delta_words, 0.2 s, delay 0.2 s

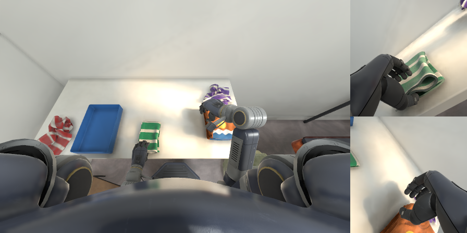R 147 502 273, -4 100 8, -42 -9 90, 30, tips 15 24 124, 21 69 126, 4 69 126, -13 70 121, -27 72 109. L -167 709 156, 3 87 50, -5 50 -87, 42, tips 15 -18 124, 21 -76 126, 4 -75 125, -12 -76 122, -28 -78 109. Base. Head 0 62. Camera 746, 0 88 47, 100 0 0

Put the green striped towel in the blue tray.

R right 0 open 1t500500500i500500499m500501500r500500500l500500500 L up 7 near 13 tipnear 2 close 1t500500500i500500500m500500500r500500500l500500500 B500500500
